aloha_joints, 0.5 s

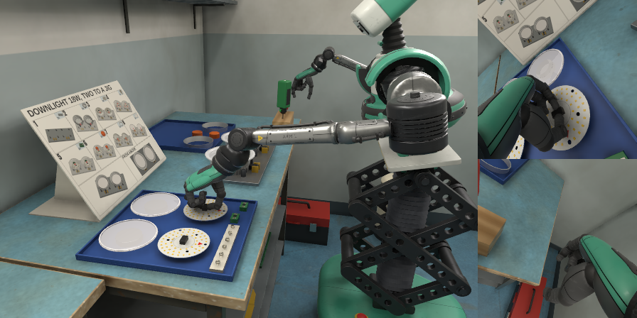R joints 141 124 -108 122 -107 75 -172, 382 -519 899, 1 -1 -100, 99 -17 1, 35, tips 15 13 125, 15 81 125, 6 43 74, -10 40 66, -22 39 59. L joints 78 89 -77 103 73 -43 23, 530 452 796, -1 0 -100, -100 -4 1, 2, tips 18 -33 107, 19 -55 108, 6 -44 67, -10 -40 59, -21 -39 54. Torso joints 160. Base. Camera 263 1178 1229, 22 -91 -36, -97 -24 0
[1.361, 1.561, -1.340, 1.797, 1.282, -0.755, 0.402, 0.02, 0.018, -0.033, 0.107, 0.019, -0.055, 0.108, 0.006, -0.044, 0.067, -0.010, -0.040, 0.059, -0.021, -0.039, 0.054, 2.466, 2.170, -1.892, 2.126, -1.859, 1.310, -3.001, 0.36, 0.015, 0.013, 0.125, 0.015, 0.081, 0.125, 0.006, 0.043, 0.074, -0.010, 0.040, 0.066, -0.022, 0.039, 0.059, 0.160, 0.000, 0.000, 0.000]

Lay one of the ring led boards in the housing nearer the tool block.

[1.392, 1.564, -1.295, 1.850, 1.275, -0.842, 0.440, 0.00, 0.019, -0.036, 0.105, 0.020, -0.050, 0.105, 0.006, -0.044, 0.063, -0.010, -0.041, 0.056, -0.020, -0.040, 0.052, 2.466, 2.171, -1.891, 2.126, -1.858, 1.310, -3.002, 0.36, 0.015, 0.012, 0.125, 0.015, 0.080, 0.126, 0.006, 0.044, 0.075, -0.010, 0.041, 0.066, -0.021, 0.039, 0.059, 0.160, 0.000, 0.000, 0.000]
